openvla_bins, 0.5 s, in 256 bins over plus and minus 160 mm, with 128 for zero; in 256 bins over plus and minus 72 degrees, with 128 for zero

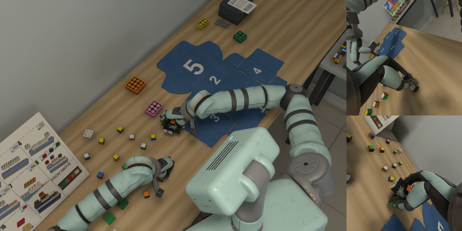R 2 38 1277, 1 54 84, -92 -33 22, 50, tips 11 10 104, 20 73 105, 6 73 106. L -24 198 1211, 1 54 84, -64 65 -41, 7, tips 13 -25 104, 14 -51 106, 6 -38 53. Base. Camera 1185, -1 -54 -84

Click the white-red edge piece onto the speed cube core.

128 138 128 129 128 129 111 129 134 123 128 126 127 128 126 126 128 128 128 128 128 128 0 128 128 128 128 128 128 128 128 128 128 128 128
